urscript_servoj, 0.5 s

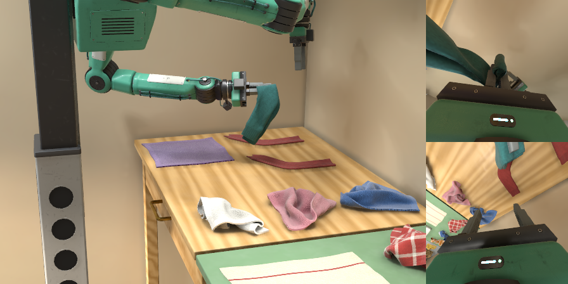R joints 75 -4 -80 60 67 -100 -87, 648 83 484, 0 -17 -99, 51 85 -14, 75. L joints -6 25 -25 105 -100 -10 -109, 574 171 397, 94 -34 5, 19 63 75, 7. Torso joints 885. Base. Camera -136 -1748 846, 25 92 -30, 97 -26 0
servoj([1.3113, -0.0669, -1.4031, 1.0525, 1.1709, -1.7441, -1.5170]) # right
rq_move(81) # right
servoj([-0.1071, 0.4441, -0.4404, 1.8324, -1.7415, -0.1760, -1.9083]) # left
rq_move(239) # left
set_torso([0.885])
set_base([0.000, 0.000, 0.0000])

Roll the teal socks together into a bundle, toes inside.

servoj([1.3116, -0.0678, -1.4032, 1.0514, 1.1710, -1.7443, -1.5172]) # right
servoj([-0.1200, 0.4180, -0.4097, 1.8300, -1.5315, -0.1435, -1.7641]) # left
rq_move(242) # left
set_base([0.000, 0.000, -0.0001])
